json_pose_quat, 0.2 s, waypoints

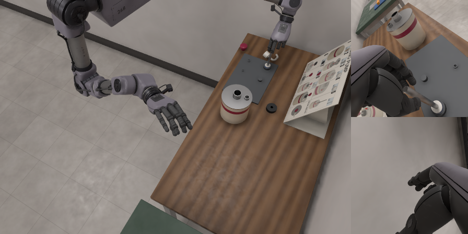R 524 -238 465, 83 -30 -46, 49 0 87, 96, tips 15 -12 123, 26 105 124, 5 106 125, -16 106 122, -40 102 103. L 417 526 157, 0 -1 -100, -26 97 -1, 22, tips 15 -29 124, 22 -65 125, 5 -65 125, -11 -40 66, -27 -37 60. Base. Camera 850 -522 1240, -40 34 -85, 72 69 -7
{"right": {"position": [0.524, -0.238, 0.465], "rotation": [0.447, 0.656, 0.549, 0.262], "gripper": 0.096, "thumb": [0.015, -0.012, 0.123], "index": [0.026, 0.105, 0.124], "middle": [0.005, 0.106, 0.125], "ring": [-0.016, 0.106, 0.122], "little": [-0.040, 0.102, 0.103]}, "left": {"position": [0.417, 0.526, 0.157], "rotation": [0.001, 0.131, -0.991, 0.004], "gripper": 0.022, "thumb": [0.015, -0.029, 0.124], "index": [0.022, -0.065, 0.125], "middle": [0.005, -0.065, 0.125], "ring": [-0.011, -0.040, 0.066], "little": [-0.027, -0.037, 0.060]}, "base": [0.000, 0.000, 0.000]}

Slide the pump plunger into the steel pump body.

{"left": {"position": [0.418, 0.527, 0.154], "rotation": [0.001, 0.130, -0.991, 0.003], "thumb": [0.014, -0.028, 0.124]}}
